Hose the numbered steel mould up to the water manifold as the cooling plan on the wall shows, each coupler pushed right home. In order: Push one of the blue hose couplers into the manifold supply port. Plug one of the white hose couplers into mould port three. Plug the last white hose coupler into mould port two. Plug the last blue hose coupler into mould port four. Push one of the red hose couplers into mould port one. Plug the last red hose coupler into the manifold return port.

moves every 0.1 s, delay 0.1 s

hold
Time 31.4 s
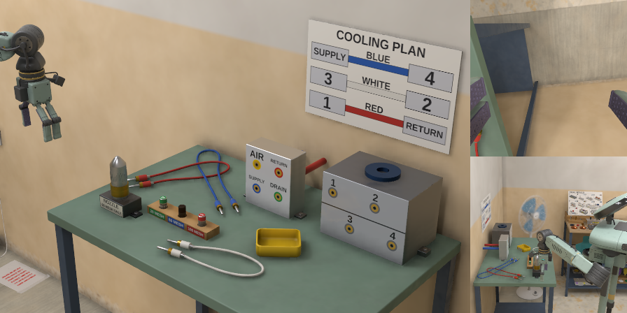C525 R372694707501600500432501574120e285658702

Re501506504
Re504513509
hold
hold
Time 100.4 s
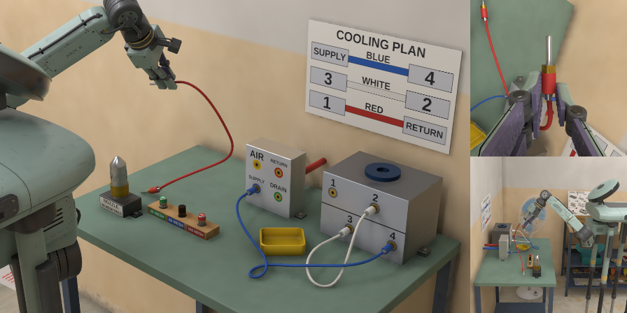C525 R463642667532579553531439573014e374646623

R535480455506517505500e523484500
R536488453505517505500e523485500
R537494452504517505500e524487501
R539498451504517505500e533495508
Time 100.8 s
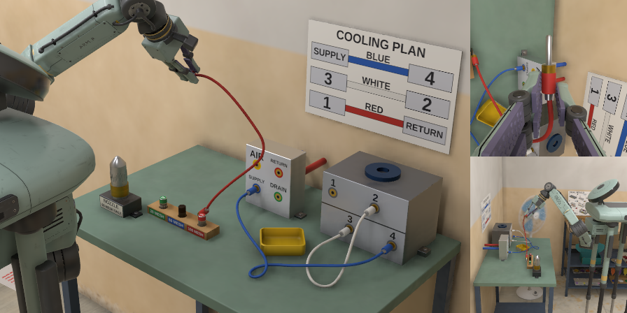C525 R479634647539577550553437557014e384639623

R539500450504517505500e539498510
R539501451504518505500e537494504
R539500451504518505500e537491500
R539500450505518504500e544495502
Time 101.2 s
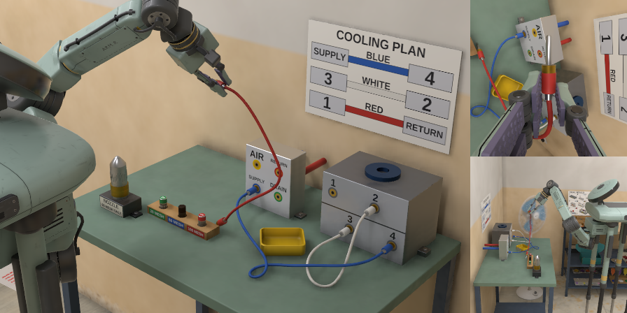C525 R496634626545578544570439536014e401637625

R539500451505517504500e550500503
R539501451504517504500e554502500
R539501451505517503500e554502496
R538503451505517503500e551503492
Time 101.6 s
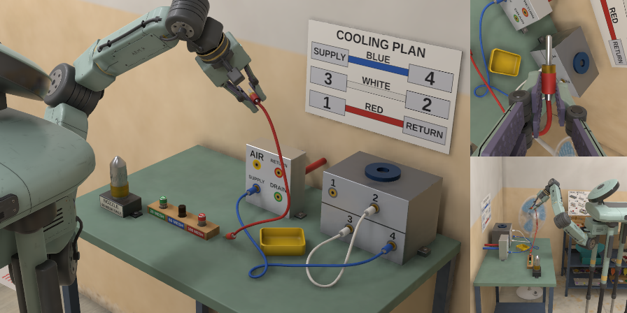C525 R513634604550578537581442512014e424636624

R536508453504517504500e546503489
R535519454504517505500
R529530459504516505500
R520544468504516507500
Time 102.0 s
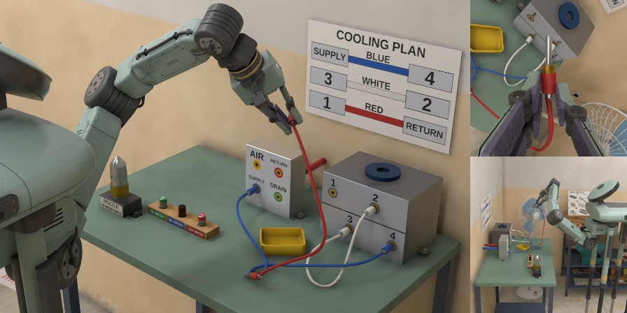C525 R529640583553579530585448487014e443638619

R510554481504515509500
R504561494504515511500e509525514
R501561506504514513500e504527516
R502556521503514515500e502528516
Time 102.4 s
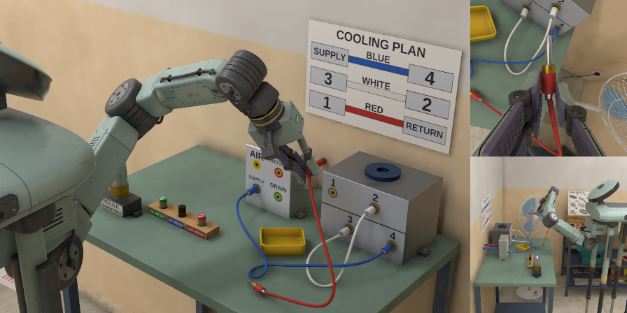C525 R534664577548585524585462464014e448648624

R506550533503513517500e502527514
R509541543501512518500e503523510
R511534548500512519500e503514505
R512528552500512517500e505511503
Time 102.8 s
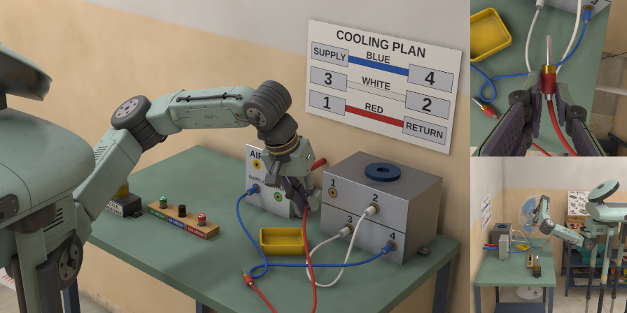C525 R536685592528594519583486446015e449658629

R512523552499511514500e507512502
R510519546499507509500
R508515539501504504500
R506510529
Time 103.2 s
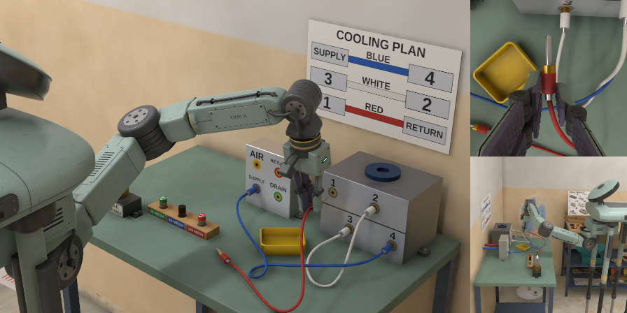C525 R541695614512598514576500435015e451664630

R504506520501501499500
R502504510
R501501503
hold
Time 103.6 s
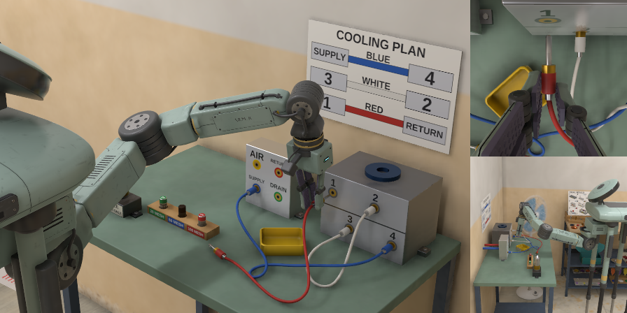C525 R543698621513598514575500434015e451665631

hold
hold
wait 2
R499500499
hold
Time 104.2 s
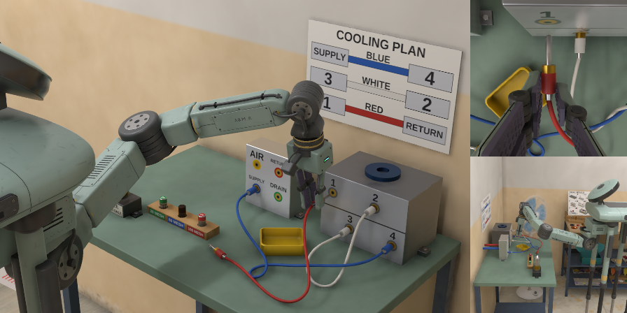C525 R543697621513598515575500434015e451665631

R500500500
hold
hold
R500500501
R501499502499500501500
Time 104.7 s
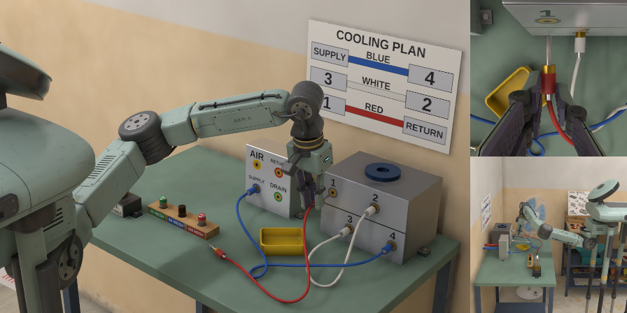C525 R543697621513598515575500434015e451665631

R502499504
R504500504
R504500504
R504499504
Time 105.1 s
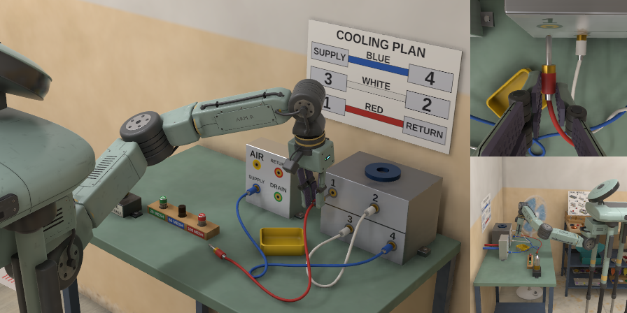C525 R544697622512598514575500434015e452665630

R503499503
R503500504
R504500504
R504500504
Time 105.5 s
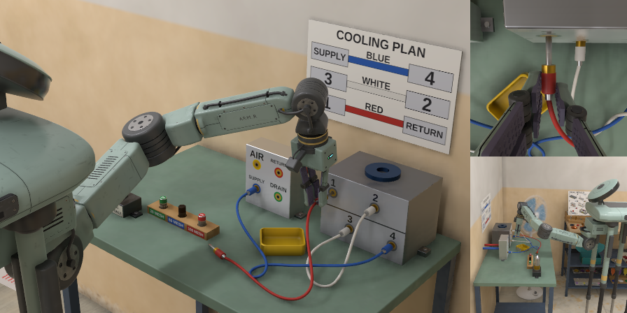C525 R545697624512598514575500434014e454666629

R502500503
R501500501e499497499
hold
hold
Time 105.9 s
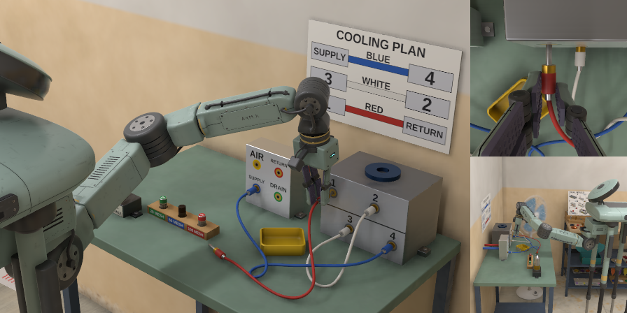C525 R546697625512598514575500434014e454665629

hold
R503500503
R506500507501500499500
R507500509
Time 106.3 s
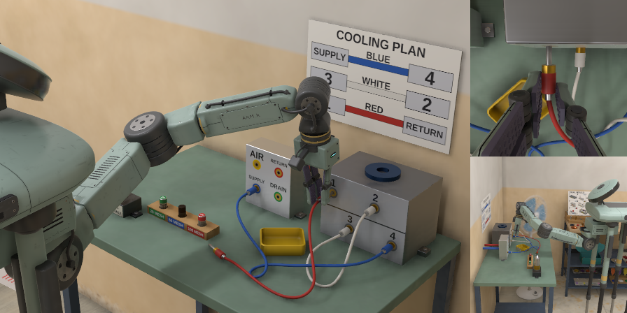C525 R547697626512598514575500434014e455665628

R508500510
R509500511
R512501514502500497500
R513501516503500496500
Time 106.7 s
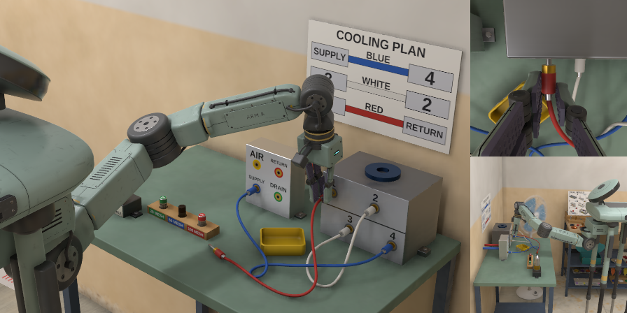C525 R549697628511598513575500434015e457665627

R511501513
R510501512503500497500
R510501513
hold
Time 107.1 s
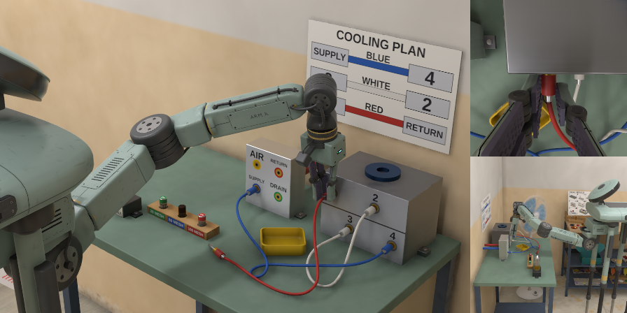C525 R550697629510599514575501434015e458665626

R508501511
R505501507502500497500
R502501503
R500501500501500498500
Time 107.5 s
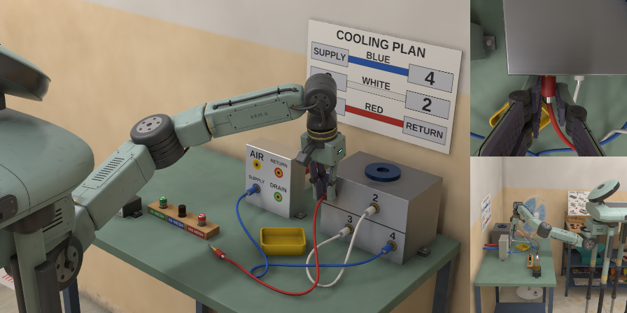C525 R550697629512598514575501434015e457666627

R499500498e496498502
R498500498500500500500e497497501
hold
hold
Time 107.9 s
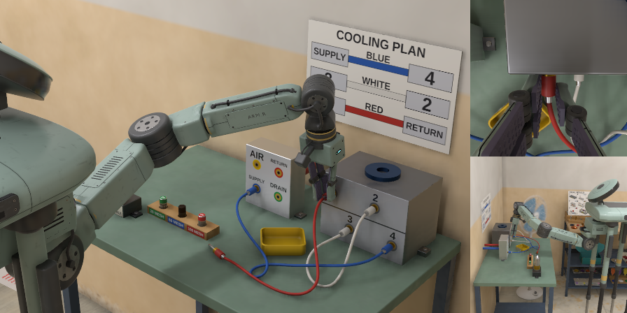C525 R550697629513598514575500434015e456665628

R500499500500500500500
hold
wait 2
R499500499500500500515
hold
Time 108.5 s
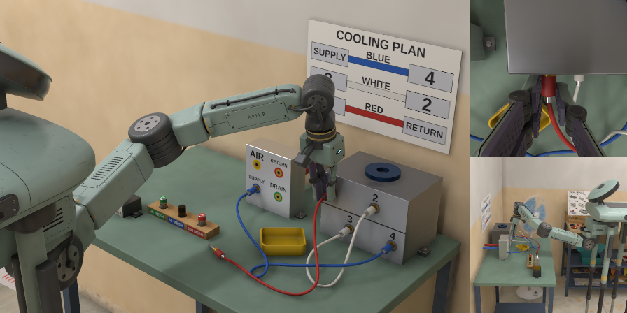C525 R550697629512598514575500434016e456665627

hold
hold
hold
hold
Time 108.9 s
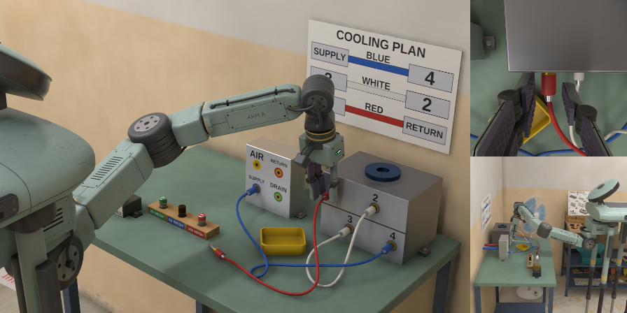C525 R550697629512598514575500434030e456665627

R499496498500499500500
R494486493499498500500
R486480485499493499500
R473483477500484495500
R464492475499477491500e462493517
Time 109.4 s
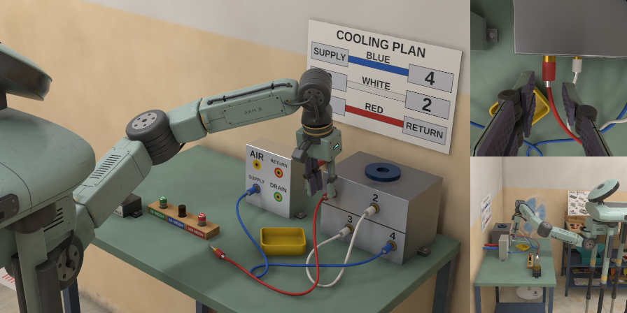C525 R545691624513598515581498441030e451662629

R457503479498473489500
R454511483496471490500
R454514485495469493500
R456513487494469498500e470500508
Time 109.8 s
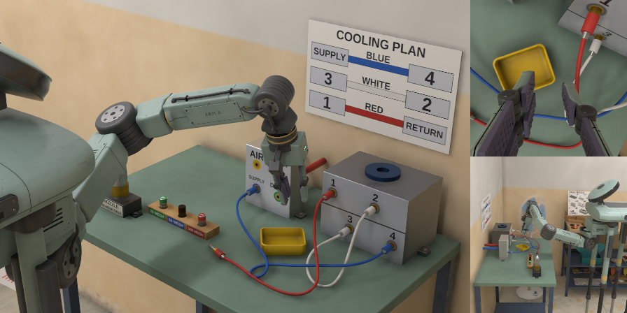C525 R527693615522596519596483478030e432663637

R457513488494469503500e478494503
R459513489495471507500e486493500
R460516489496471510500e491492499
R464519491497473511500e494494499
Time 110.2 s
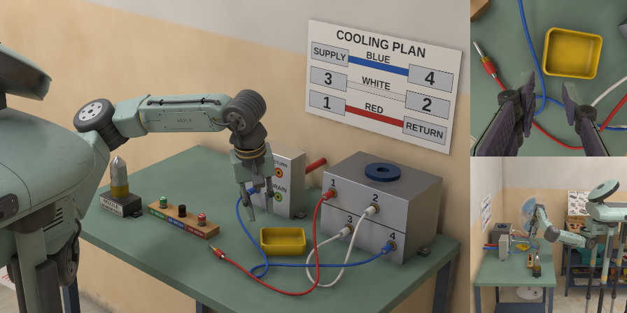C525 R508699610508598520596487524030e424660638

R469521495498477511500e495497500
R475522499499483508500e494501501
R483519501500490504500
R490513501500495502500
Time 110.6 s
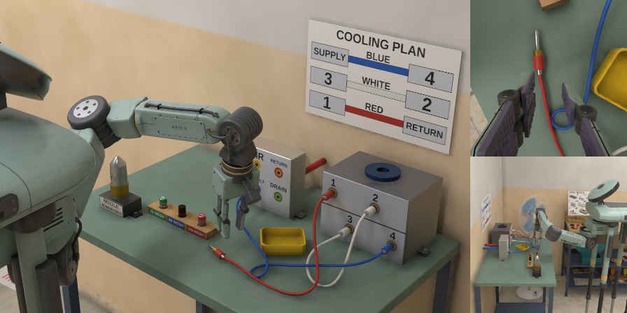C525 R496708608490598518585499552030e421660638

R495506501
R499502500
hold
hold
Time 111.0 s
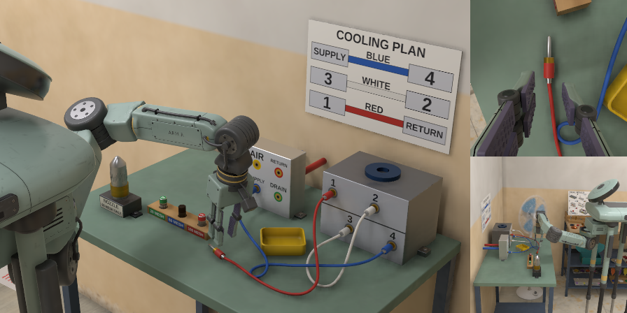C525 R494710608489598517584500554030e421661638

hold
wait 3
R499510503
R498519505
R498522504499499499500
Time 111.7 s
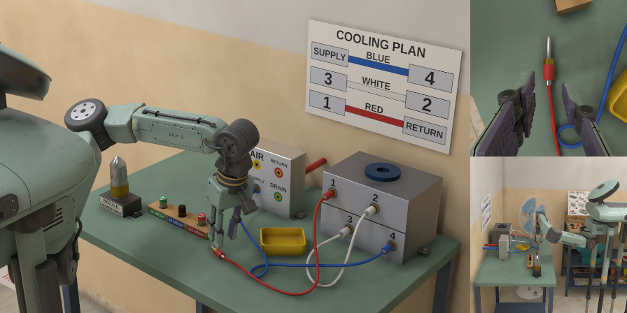C525 R493714609488598517584500554030e420663639

R498520502e493501501
R498518502e494493498
R499514501e496493498
R500510500e498498500
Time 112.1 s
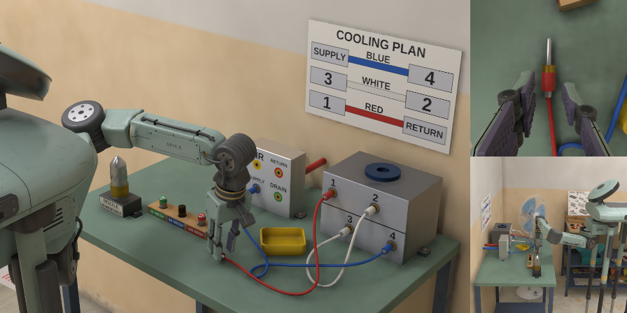C525 R493722610489598517583500555030e418662639

R500507500e499501501
hold
hold
R500502500500500500471
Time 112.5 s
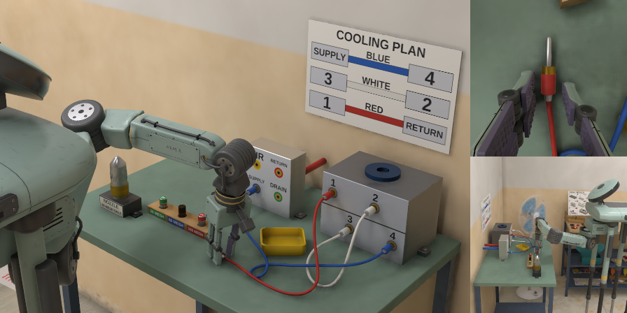C525 R493724610489598516584500555030e418662639

hold
hold
hold
hold
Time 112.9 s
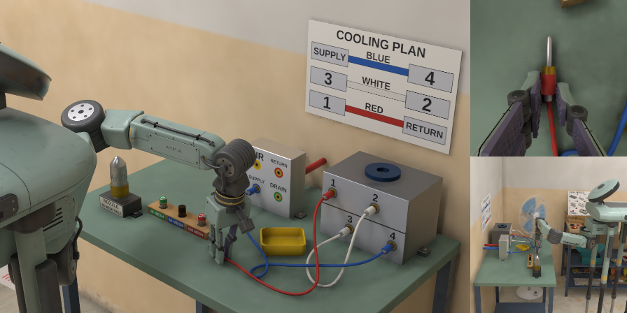C525 R492724610489598516584500555016e418662639

hold
hold
hold
hold
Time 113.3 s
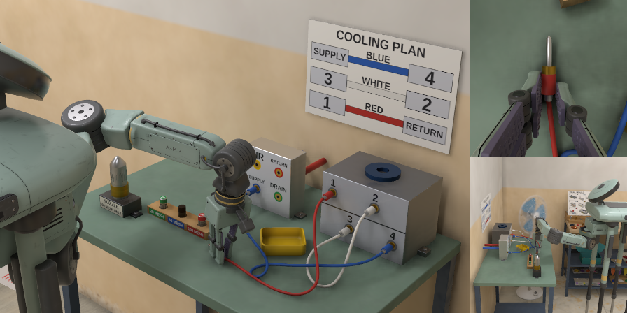C525 R492724610489598516584500555015e418662639

hold
R501488501500502499500
R500473501500505498500
R498458499502514495500
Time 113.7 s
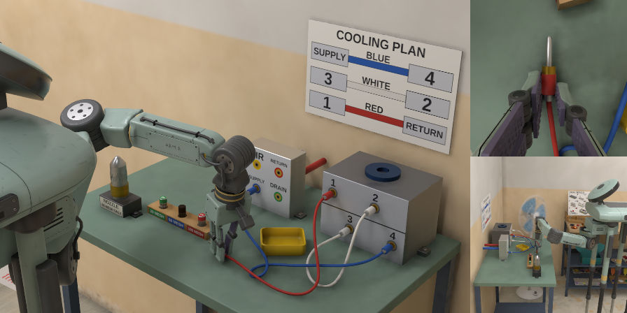C525 R493718610491598516585499552015e416661639

R498450499503523491500
R498449501505527490500e474493497
R500453505507529491500e477496498
R507459515508530494500
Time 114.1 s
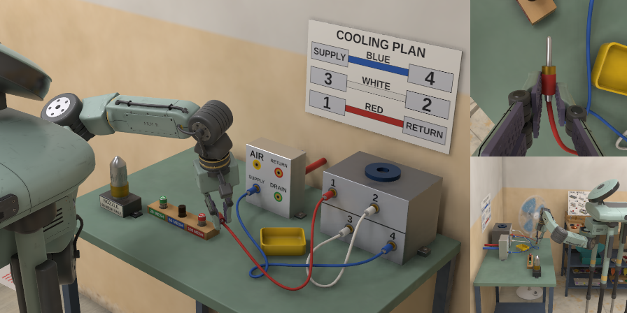C525 R492697611513596523597483515015e406658638

R514468528508530498500
R520483538507530504500
R524497543505529508500e514510504
R526507544502528510500e519511504
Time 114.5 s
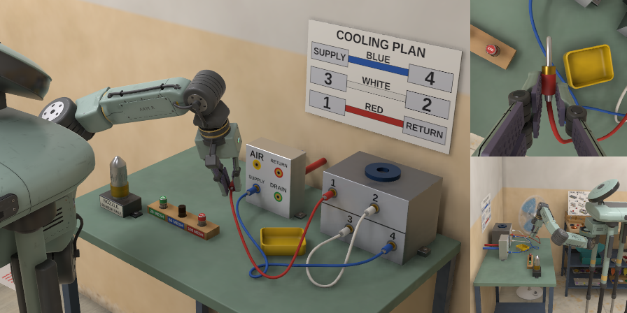C525 R500688626520595524594488469015e408662639

R527512544500527511500e525512504
R525516538499523509500e523508502
R521518530499518506500e515497498
R515514522500512503500e509497498
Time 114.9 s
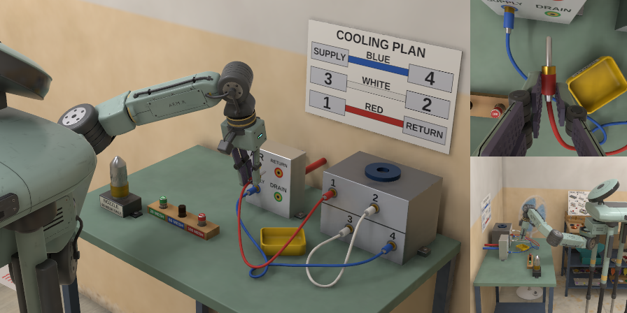C525 R511695643513598516579499438015e417664640

R510509516500506501500e507502500
R506506508e504504501
Re500501500
hold
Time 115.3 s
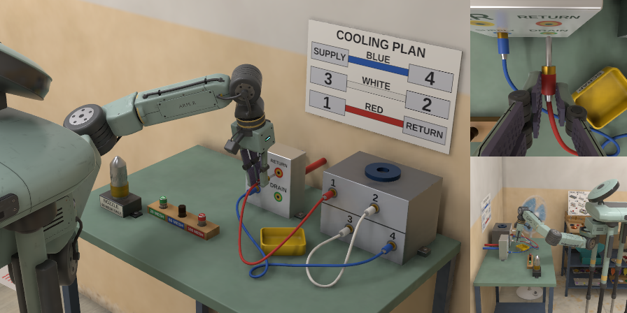C525 R513697647513598515575500434015e419665640

hold
hold
R501500502
R502500503
R503500504
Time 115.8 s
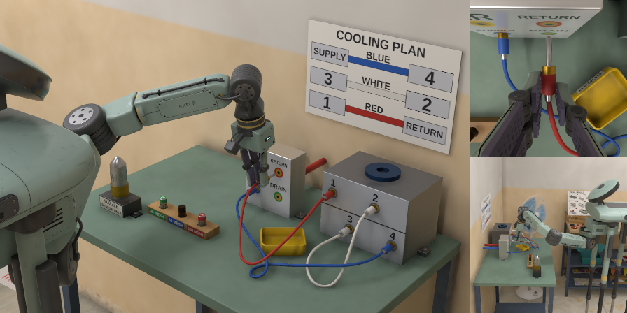C525 R514697647513598515575500434015e420665640

R504500504
R503500503
R503500503
R503500504
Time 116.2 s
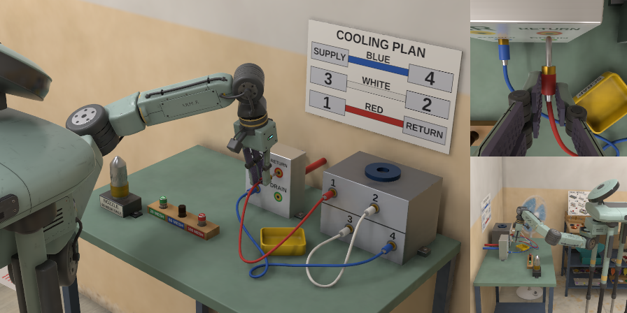C525 R515697649513598515575500434015e421665640

R503500504
R503500503
R503499503
R502499502
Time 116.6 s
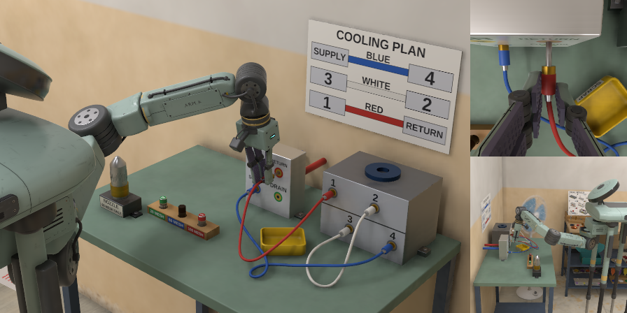C525 R516697650513598515575500434015e423665640

hold
R500500500
hold
R500500501
R503500503
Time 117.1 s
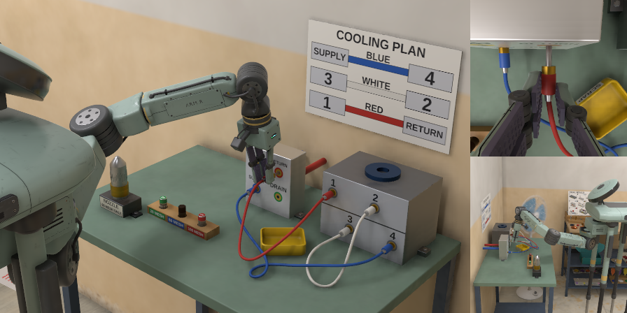C525 R517697651513598515575500434015e423665640

R505500506
R507500509501500499500
R509500511
R510501512502500498500
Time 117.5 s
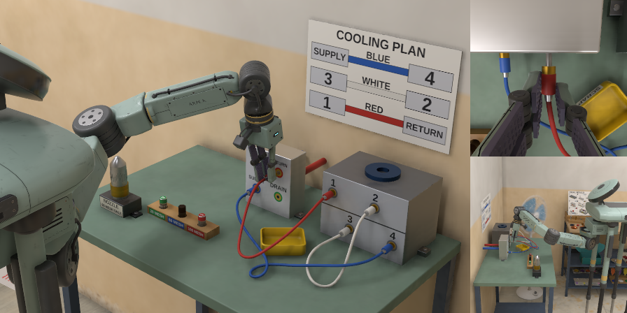C525 R518697653512598514575500434015e425666639

R511500514
R512501516
R513501516504499496500e503497499
R511501514
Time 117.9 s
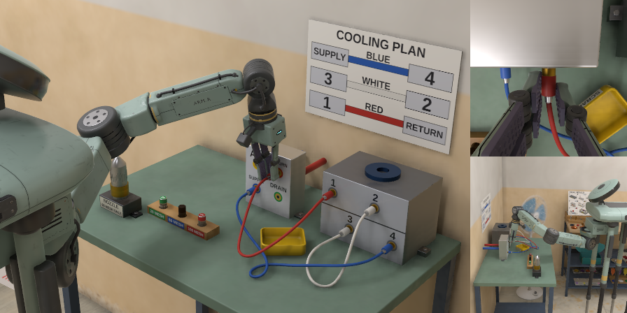C525 R521697655512598514575500434015e428665639

R508501511
hold
hold
R505501507503500498500
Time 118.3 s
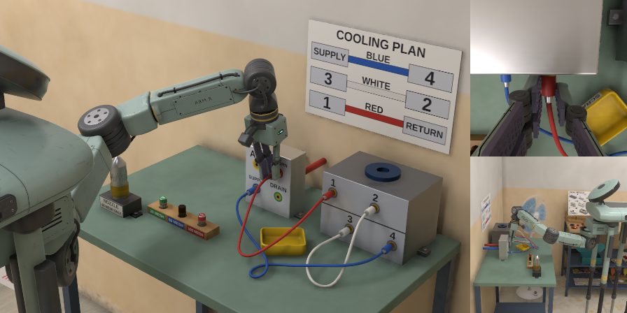C525 R521697655512598514575500434014e428665639

R502501503502500498500
R500501500
R498501498501500499500
R498500498500500500500
